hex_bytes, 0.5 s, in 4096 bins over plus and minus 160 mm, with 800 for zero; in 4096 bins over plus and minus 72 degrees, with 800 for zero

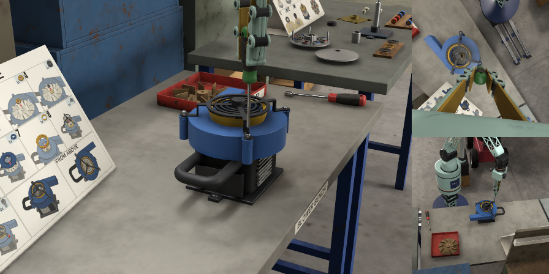R 80 287 1041, 0 100 0, 33 0 -94, 30. Base. Camera 603, 0 40 92, 100 0 0

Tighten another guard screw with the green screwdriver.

8038007B68047FC42CFFF800800800
